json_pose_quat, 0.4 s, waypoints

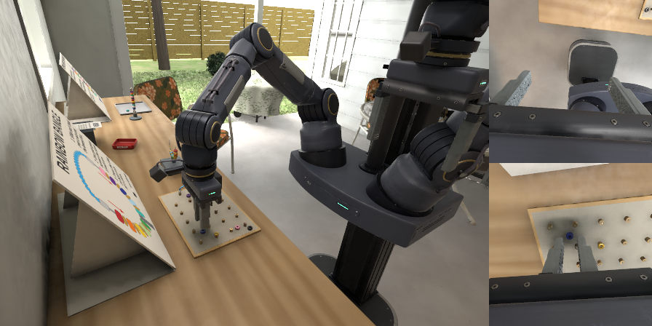R 569 -34 50, -1 0 -100, 0 -100 0, 19. L 341 244 305, 0 0 -100, 0 -100 0, 110. Base. Camera 765 431 466, -49 -74 -47, -85 53 5
{"right": {"position": [0.569, -0.034, 0.050], "rotation": [0.001, 1.000, -0.002, -0.003], "gripper": 0.019}, "left": {"position": [0.341, 0.244, 0.305], "rotation": [0.000, 1.000, 0.000, -0.001], "gripper": 0.110}, "base": [0.000, 0.000, 0.000]}

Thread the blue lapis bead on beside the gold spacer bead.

{"right": {"position": [0.569, -0.033, 0.021], "rotation": [0.000, 1.000, -0.001, -0.002]}, "left": {"rotation": [-0.001, 1.000, 0.000, 0.000]}}
